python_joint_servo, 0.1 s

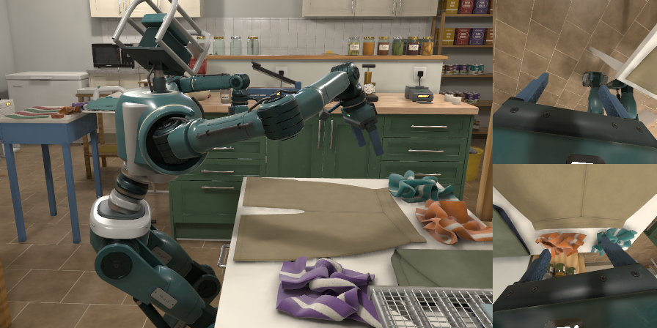R joints 114 47 -96 88 -91 85 -136, 571 -268 1016, 40 -4 -91, 5 100 -2, 96. L joints 138 78 -126 121 104 -95 38, 351 348 927, 0 0 -100, -6 -100 0, 95. Torso joints 275. Base. Camera -41 -1343 1312, 23 93 -28, 97 -24 0
right.servo_j([1.989, 0.819, -1.681, 1.541, -1.594, 1.488, -2.374])
right.gripper.move(0.096)
left.servo_j([2.414, 1.354, -2.197, 2.114, 1.813, -1.664, 0.658])
left.gripper.move(0.095)
torso.move(0.275)
base.move(0.000, 0.000, 0.000)

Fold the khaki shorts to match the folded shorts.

right.servo_j([1.946, 0.751, -1.696, 1.522, -1.648, 1.434, -2.291])
right.gripper.move(0.091)
left.servo_j([2.371, 1.295, -2.187, 2.147, 1.828, -1.599, 0.705])
left.gripper.move(0.090)
